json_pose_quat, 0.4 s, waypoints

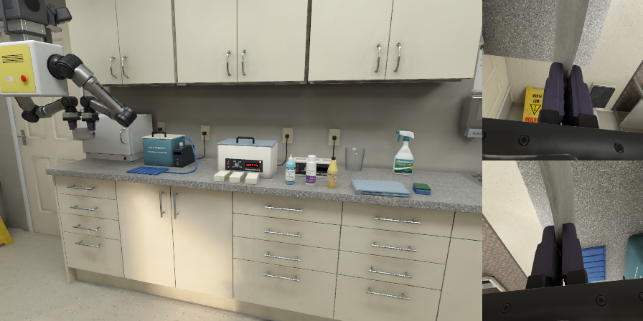R 284 -74 268, 0 0 -100, 100 2 0, 5. L 282 82 269, 1 0 -100, -100 -1 -1, 4. Base. Camera -1162 -1595 459, 93 31 -21, 32 -95 0
{"right": {"position": [0.284, -0.074, 0.268], "rotation": [0.001, 0.701, 0.713, 0.001], "gripper": 0.005}, "left": {"position": [0.282, 0.082, 0.269], "rotation": [0.001, -0.710, 0.704, -0.002], "gripper": 0.004}, "base": [0.000, 0.000, 0.000]}

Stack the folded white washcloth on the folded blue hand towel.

{"right": {"position": [0.284, -0.075, 0.269], "rotation": [0.000, 0.701, 0.713, -0.001], "gripper": 0.001}, "left": {"rotation": [0.000, -0.710, 0.704, -0.001], "gripper": 0.000}, "base": [0.003, -0.061, -0.039]}
